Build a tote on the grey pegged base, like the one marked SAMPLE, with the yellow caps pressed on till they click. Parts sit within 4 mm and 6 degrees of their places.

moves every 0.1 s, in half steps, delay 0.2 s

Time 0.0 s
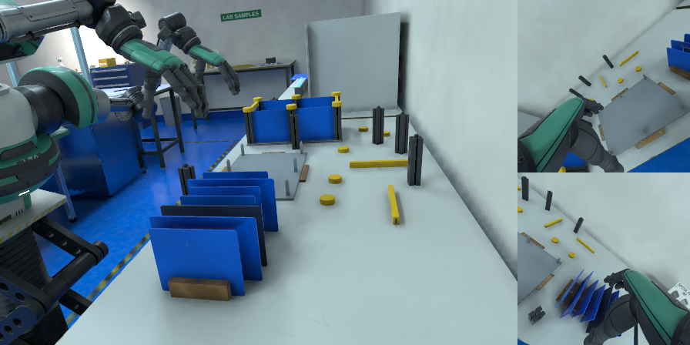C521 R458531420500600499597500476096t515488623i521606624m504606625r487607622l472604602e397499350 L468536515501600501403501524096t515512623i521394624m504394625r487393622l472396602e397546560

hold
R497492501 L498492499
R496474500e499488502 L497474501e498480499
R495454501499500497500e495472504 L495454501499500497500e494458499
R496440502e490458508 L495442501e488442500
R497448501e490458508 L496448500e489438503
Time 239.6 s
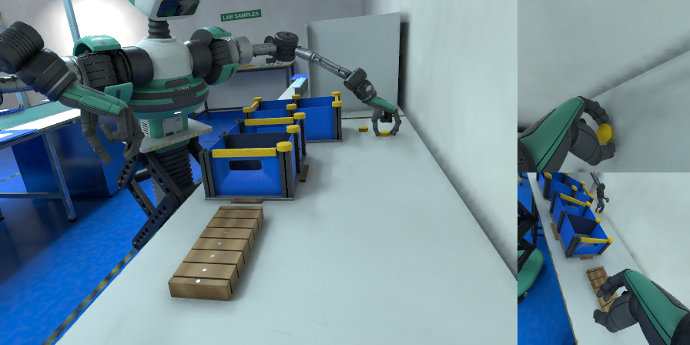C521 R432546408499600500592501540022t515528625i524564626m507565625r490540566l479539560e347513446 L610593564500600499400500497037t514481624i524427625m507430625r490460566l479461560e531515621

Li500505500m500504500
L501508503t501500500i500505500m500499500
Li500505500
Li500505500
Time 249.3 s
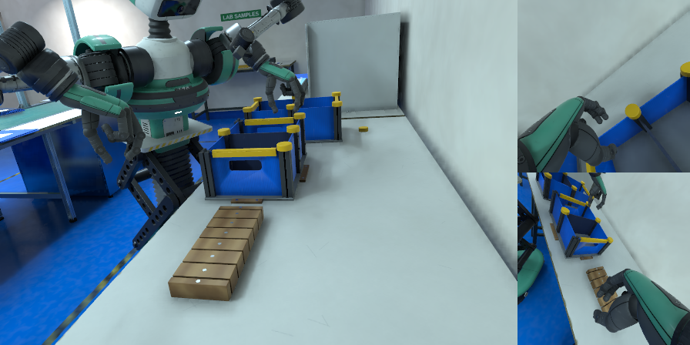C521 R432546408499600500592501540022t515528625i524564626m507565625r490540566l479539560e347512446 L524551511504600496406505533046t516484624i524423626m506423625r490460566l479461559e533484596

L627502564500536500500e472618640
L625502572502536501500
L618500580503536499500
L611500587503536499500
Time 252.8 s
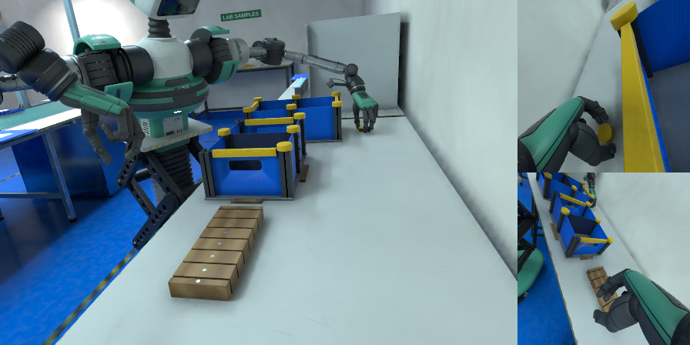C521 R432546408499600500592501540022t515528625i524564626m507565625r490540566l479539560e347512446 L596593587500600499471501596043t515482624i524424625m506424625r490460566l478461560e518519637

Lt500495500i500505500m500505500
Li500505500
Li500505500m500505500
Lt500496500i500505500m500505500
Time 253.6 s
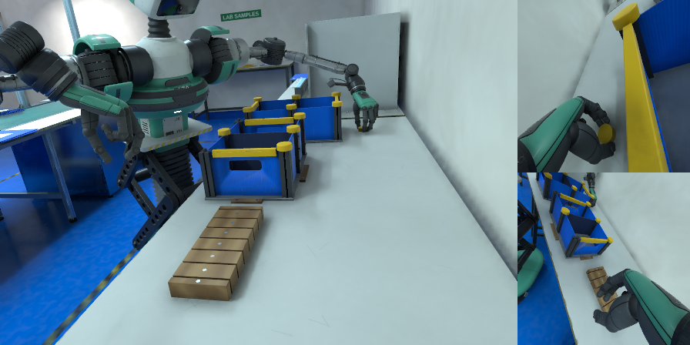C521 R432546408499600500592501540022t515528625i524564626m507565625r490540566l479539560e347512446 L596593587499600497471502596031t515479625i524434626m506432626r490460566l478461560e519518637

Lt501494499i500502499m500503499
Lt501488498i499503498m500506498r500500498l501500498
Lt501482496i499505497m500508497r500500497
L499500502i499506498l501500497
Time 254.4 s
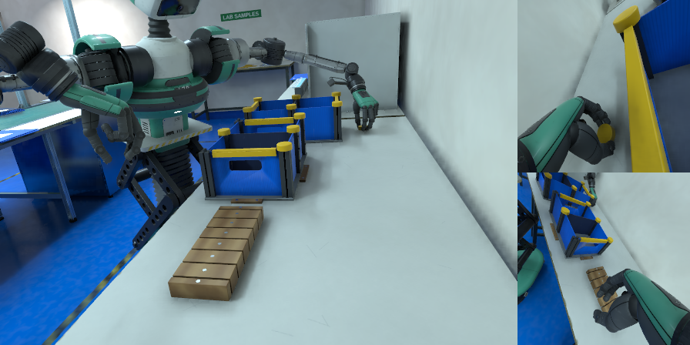C521 R432546408499600500592501540022t515528625i524564626m507565625r490540566l479539560e347512446 L596590587499600499471501596028t515478624i524436625m506433625r490460562l479461556e517519638

L462382454l500500498
L451384438
L443392428r500499497l500500498
L437404423
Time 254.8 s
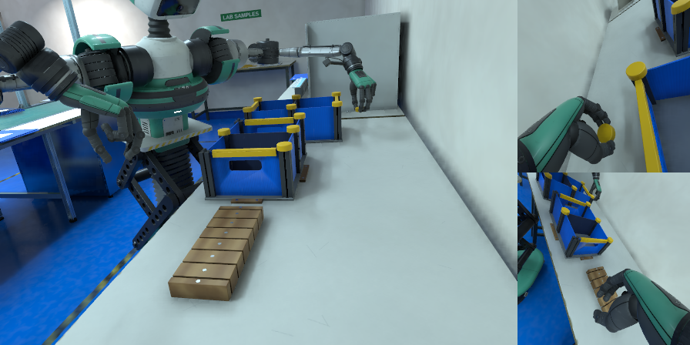C521 R432546408499600500592501540022t515528625i524564626m507565625r490540566l479539560e347512446 L589567578499600499471501596028t515477624i524436625m506433625r490460559l479461554e512519642

L427430416
L418456407r500499499l500499499
L409480399e507502492
L402492395
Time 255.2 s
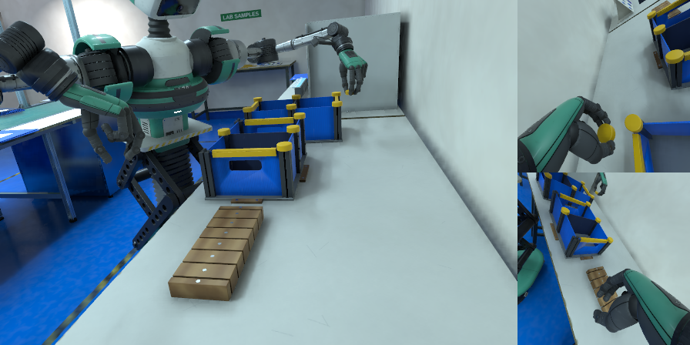C521 R432546408499600500592501540022t515528625i524564626m507565625r490540566l479539560e347512446 L575552561499600499471501596028t515477624i524436625m506433625r490459557l479460552e512518643

L399498395r500499499l500499499
L399500395
L397500399
L395500400497500501500r499498499
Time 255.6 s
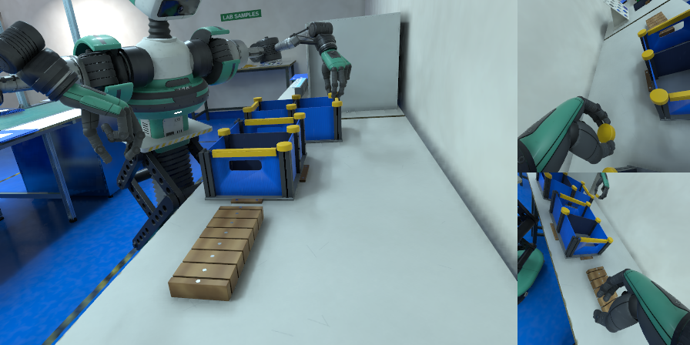C521 R432546408499600500592501540022t515528625i524564626m507565625r490540566l479539560e347512446 L555551540499600499471500596028t515477624i524436625m506433625r490458556l478459551e517516639

L394500401
L394500401
L393500403e559464409
L390500404e555456393
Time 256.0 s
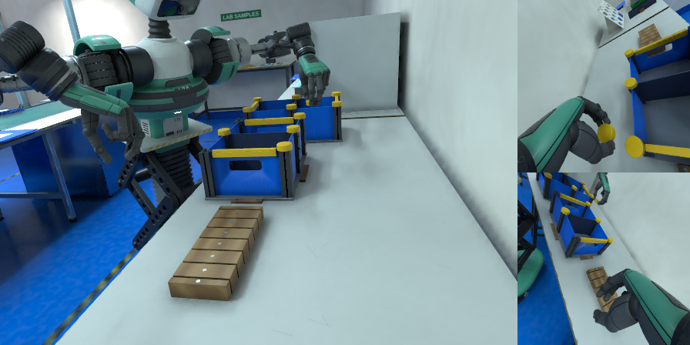C521 R432546408499600500592501540022t515528625i524564626m507565625r490540566l479539560e347512446 L533551519499600499471501596028t515477624i524436625m506433625r490457556l478458551e527511627

L389498405e548452377
L387500409e537456364
L387500409e525460354
L386502411497500501500e511464350
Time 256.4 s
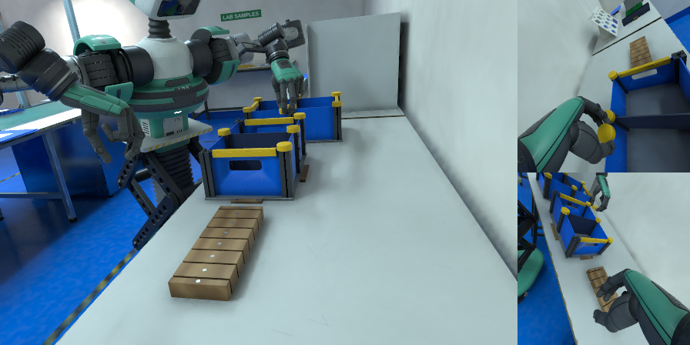C521 R432546408499600500592501540022t515528625i524564626m507565625r490540566l479539560e347513446 L511551499499600499471501596028t515477624i524436625m506433625r490457556l478458551e537502602

L383504411e493468344
L381504415
L380502416
L381504419e446486360
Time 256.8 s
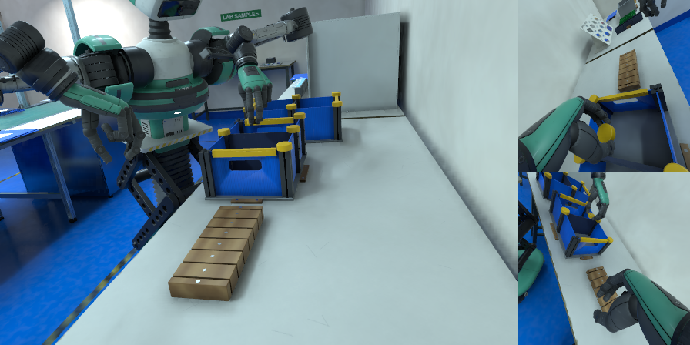C521 R432546408499600500592501540022t515528625i524564626m507565625r490540566l479539560e347513446 L488552481499600499471501596028t515477624i524436625m506433625r490457556l478458551e536496570

L392510428e441490381
L409518441497500501500e440502401
L441524462e459512436
L472522481e481510470
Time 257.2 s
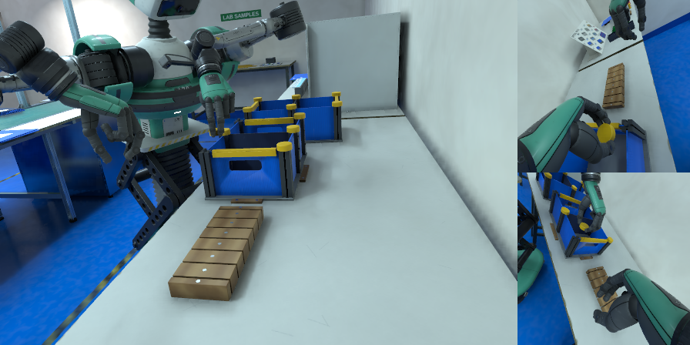C521 R432546408499600500592501540022t515528625i524564626m507565625r490540566l479539560e347513446 L466554466499600498471501596028t515477624i524436625m506433625r490457556l478458551e525494545

L491512495
hold
hold
hold
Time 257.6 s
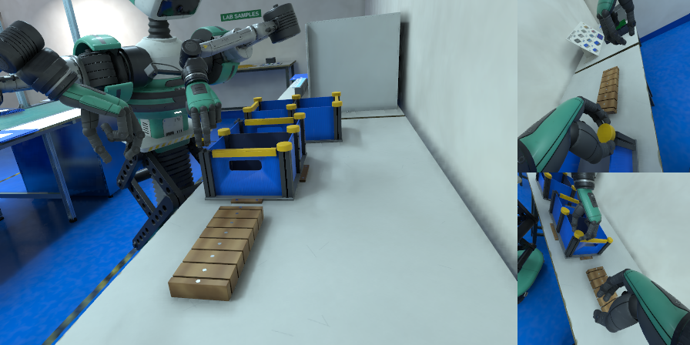C521 R432546408499600500592501540022t515528625i524564626m507565625r490540566l479539560e347512446 L462557463499600498471502596028t515477624i524436625m506433625r490457556l478458551e522495540

hold
L502502501
L501504503501500503500
L500508504
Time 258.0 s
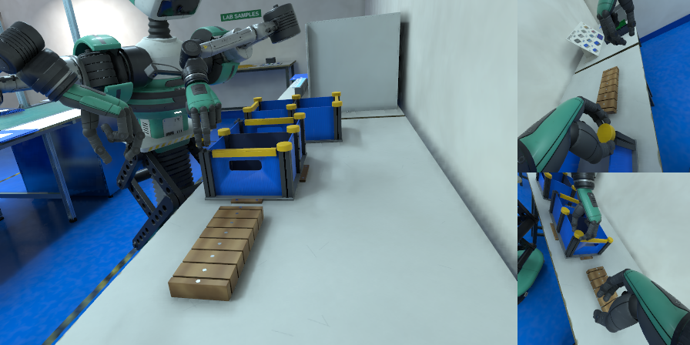C521 R432546408499600500592501540022t515528625i524564626m507565625r490540566l479539560e347512446 L462557463499600497471502596028t515477624i524436625m506433625r490457556l478458551e522495540

L500510504
L501512503
L499512502
L500510500
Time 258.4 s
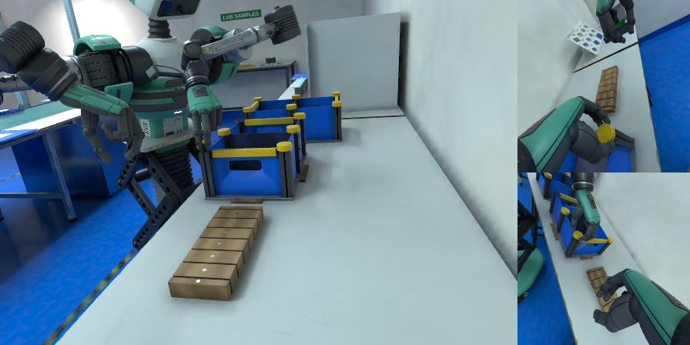C521 R432546408499600500592501540022t515528625i524564626m507565625r490540566l479539560e347512446 L462559464497600498471501596028t515477624i524436625m506433625r490457556l478458551e523497541

L500510500
L500506500
hold
hold
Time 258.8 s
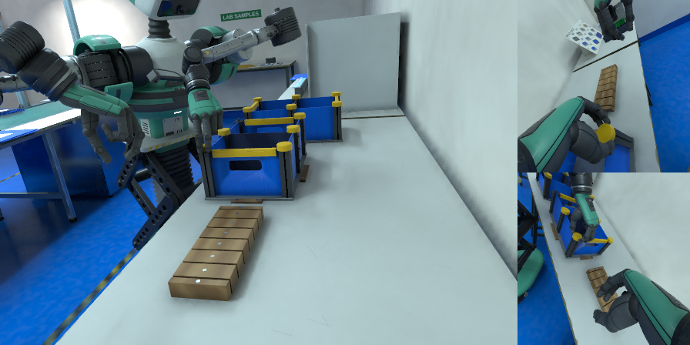C521 R432546408499600500592501540022t515528625i524564626m507565625r490540566l479539560e347512446 L462561464497600498471501596028t515477624i524436625m506433625r490457556l478458551e523498540

Lt501493498i499503499m500504499
L500498500t500501500i500501500m500501500
Li500499500m500499500
Lt500501500i500498500m500498500
Lt500501500i500497500m500497500
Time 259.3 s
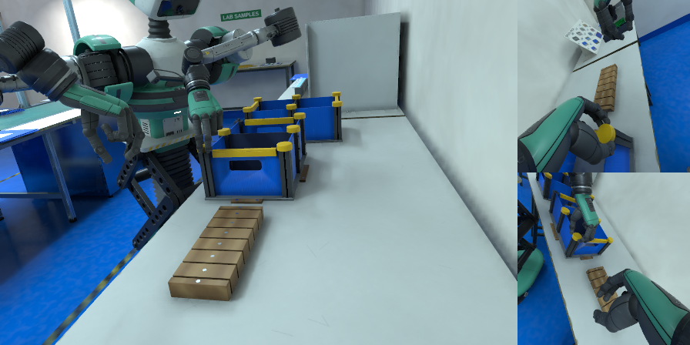C521 R432546408499600500592501540022t515528625i524564626m507565625r490540566l479539560e347512446 L462561464498600498471501596031t515480624i524435625m507433625r490457556l478458551e523498540

hold
hold
L500498500t500502500i500494500m500497500r500502504l500501503
L500490500t500504500i500491500m500493500
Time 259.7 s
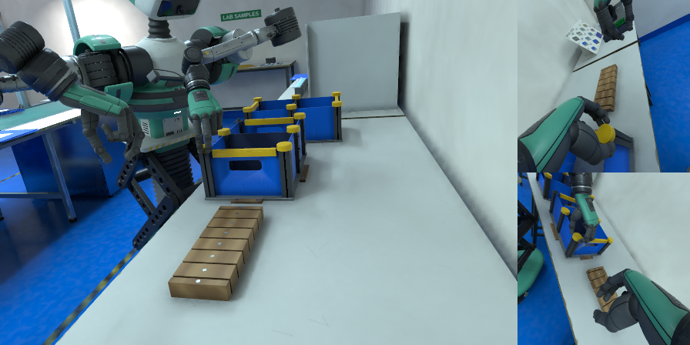C521 R432546408499600500592501540022t515528625i524564626m507565625r490540566l479539560e347512446 L462561464498600498471501596034t515480624i524433625m507430625r490457556l478458551e523498540

L500482500t500503500i500491500r500502507l501502506
L503474495498500499500r500500504l501501504
L505470487495500497500r500500504l500500503
L510478476490500497500l500500502
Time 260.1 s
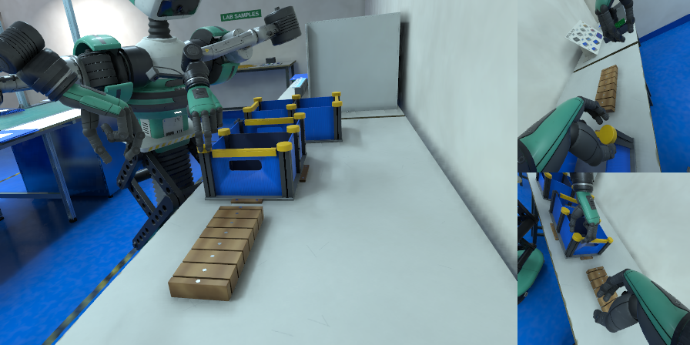C521 R432546408499600500592501540022t515528625i524564626m507565625r490540566l479539560e347512446 L462558463498600498471502596045t515483624i524423625m507423625r490459562l478460556e523497541

L512490468487500495500r500500502
L512504472490500494500r500500502e494496494
L508514484493500496500l501500501
L503520495r500501501l501500501
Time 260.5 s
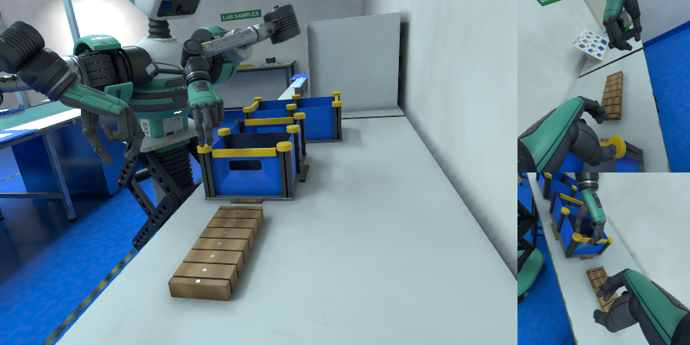C521 R432546408499600500592501540022t515528625i524564626m507565625r490540566l479539560e347512446 L465556458501600491471509595046t515484624i524423625m507423625r490459564l478460558e522496540

L500522500r500501501
L502526501
L502528501
Lt501502501
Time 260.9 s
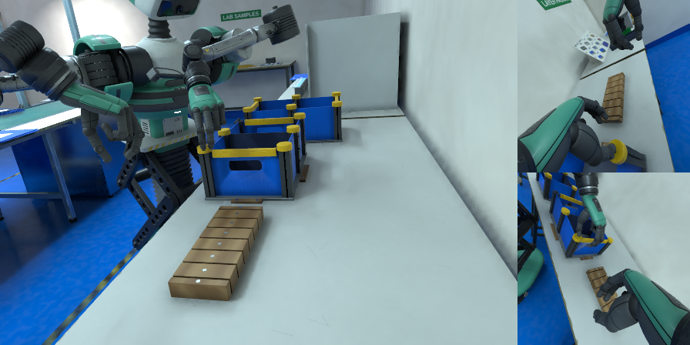C521 R432546408499600500592501540022t515528625i524564626m507565625r490540566l479539560e347512446 L465557457502599489471511595044t514482624i524423625m507423625r490460566l479461559e522496540

L503526499t501504501
Lt501505502
L503526499
L503522499t501505502
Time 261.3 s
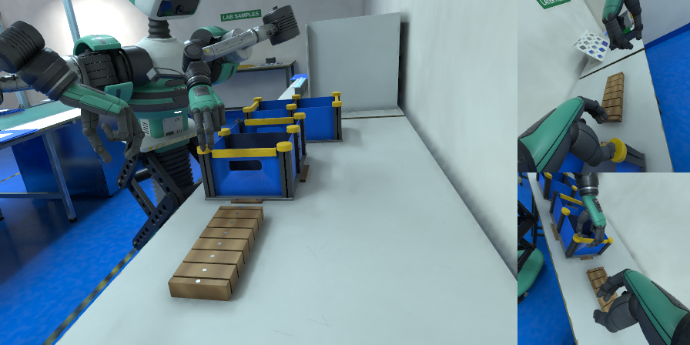C521 R432546408499600500592501540022t515528625i524564626m507565625r490540566l479539560e347512446 L465557457501599490471510595044t515481623i524423625m507423625r490460566l479461559e522497540

L502506501
L502486501t501506501
L500466500t501505501
L497454501t500501500
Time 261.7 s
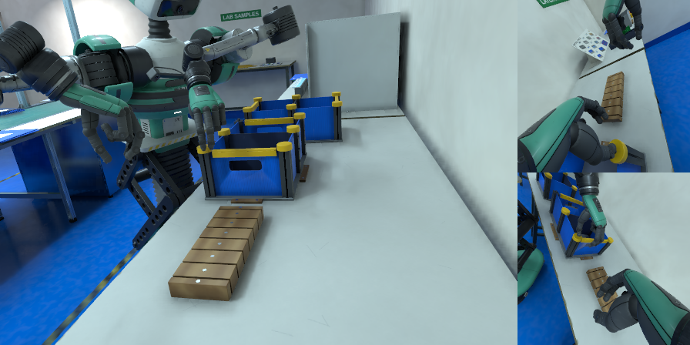C521 R432546408499600500592501540022t515528625i524564626m507565625r490540566l479539560e347513446 L465556457501600491471509595047t515485625i524423625m507423625r490460566l479461559e522496540

L498466503t499498499e497480505
Lt499497499
L500498500
Lt500499500
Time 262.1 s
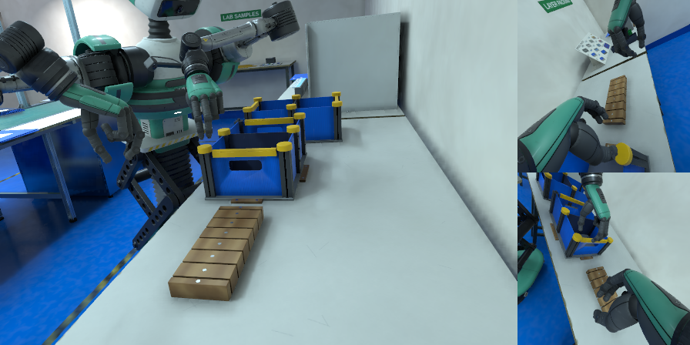C521 R432546408499600500592501540022t515528625i524564626m507565625r490540566l479539560e347513446 L465550457502599489471511595047t515485624i524423625m507423625r490460566l479461559e521493541

B499500501
B493501509
B483504525
B470506543
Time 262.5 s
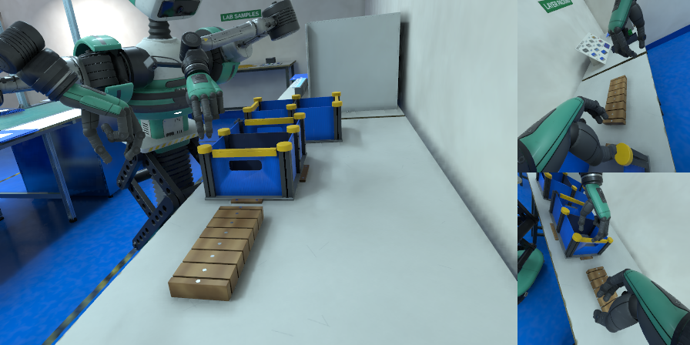C521 R433546408499600500591501540022t515528625i524564626m507565625r490540566l479539560e348513446 L465550457502599489470511595046t515484624i524423625m507423625r490460566l479461559e521493542

B459508557
B451509566
B448509570
B450508569
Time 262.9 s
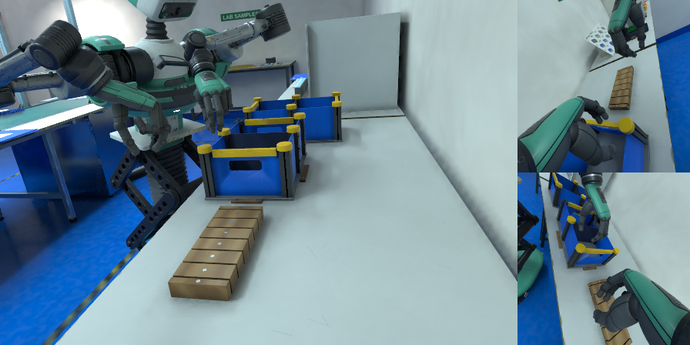C521 R445546425499600500584501554022t515528625i524564626m507565625r490540566l479539560e356513449 L470550478503599490457511589046t515484624i524423625m507423625r490460566l479461559e513493570

B456507561
B466506549
B477504533
B490502515
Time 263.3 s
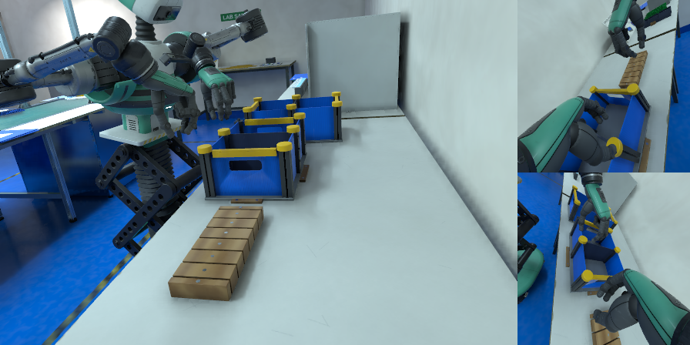C521 R455546446499600499574501567022t515528625i524564626m507565625r490540566l479539560e363513454 L470550504506599490442511580046t515484624i524423625m507423625r490460566l479461559e497493601

hold
hold
hold
hold
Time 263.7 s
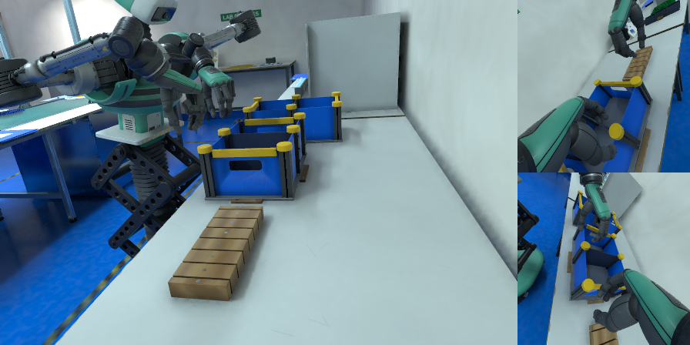C521 R457546449499600500572501569022t515528625i524564626m507565625r490540566l479539560e365513455 L471550506506599491440511579046t515484624i524423625m507423625r490460566l479461559e494493605

hold
hold
hold
hold
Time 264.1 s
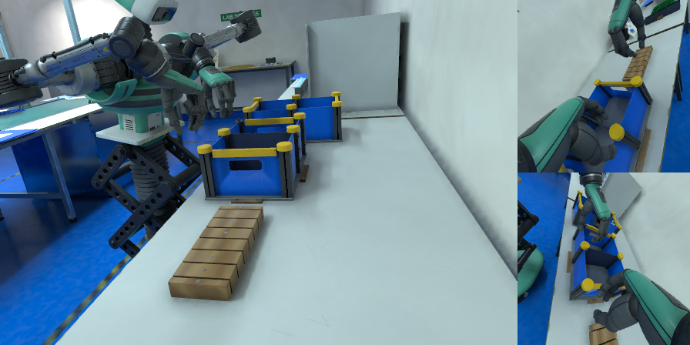C521 R457546449499600500572501569022t515528625i524564626m507565625r490540566l479539560e365513455 L471550507506599490440511579046t515484624i524423625m507423625r490460566l479461559e494493605

L514500515500498500500
L531498537500496500500
L558500570502494501500
L580500592503492502500e522504611
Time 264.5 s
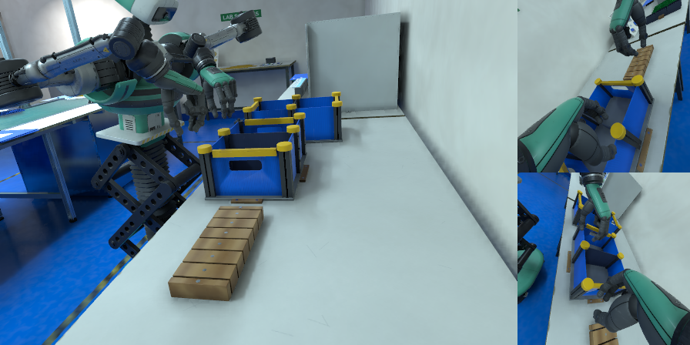C521 R457546449499600500572501569022t515528625i524564626m507565625r490540566l479539560e365513455 L474550510506599491439511578046t515484624i524423625m507423625r490460566l479461559e496493609

L594502608503488502500e515506630
L596500611503488502500e504510633
L598500612503488502500e493516633
L599500611503488502500e481520629
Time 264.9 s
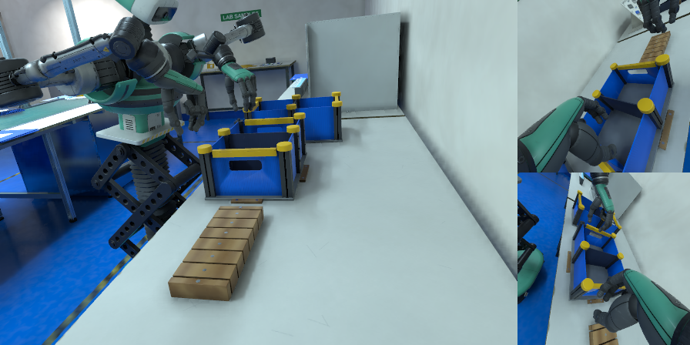C521 R457546449499600500572501569022t515528625i524564626m507565625r490540566l479539560e365513455 L491550530505600492433509574046t515484624i524423625m507423625r490460566l479461559e498495633

L599500611503488502500e471522622
L596502611503490502500e464526611
L598500612503488502500e458524601
L598500612503488502500e455526587
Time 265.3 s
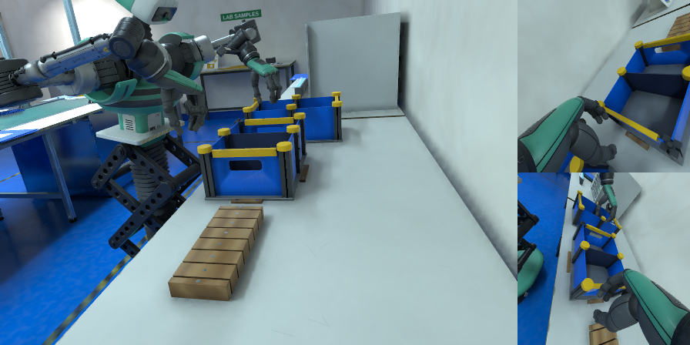C521 R457546449499600500572501569022t515528625i524564626m507565625r490540566l479539560e365513455 L511551553504600494428507569046t515484624i524423625m507423625r490460566l479461559e493500658

L598500612503488502500e455526575
L596502611503488502500e458522563
L596500611502488501500
L599500611502488501500
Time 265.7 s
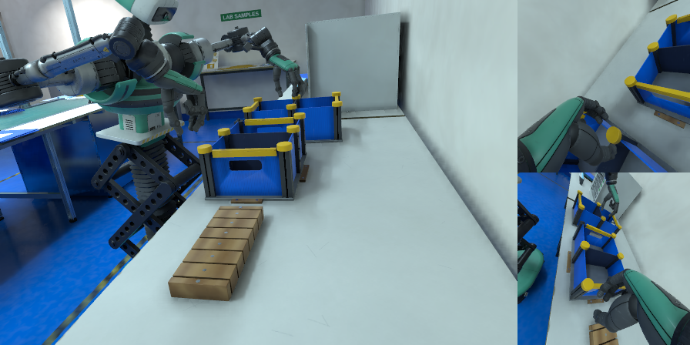C521 R457546449499600500572501569022t515528625i524564626m507565625r490540566l479539560e365513455 L530551577502600496422504562046t515484624i524423625m507423625r490460566l479461559e483505674

L598502612503488502500
L598500612503490502500
L596500611503490502500
L597502610502488501500
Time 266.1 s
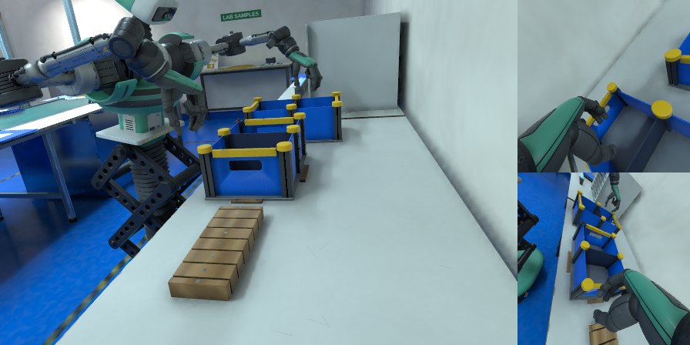C521 R457546449499600500572501569022t515528625i524564626m507565625r490540566l479539560e365513455 L550551600501600497417502556046t515484624i524423625m507423625r490460566l479461559e477509681

L594502608502488501500e508496495
L586510601502490501500e512494488
L568528578502492501500
L545554550502494501500
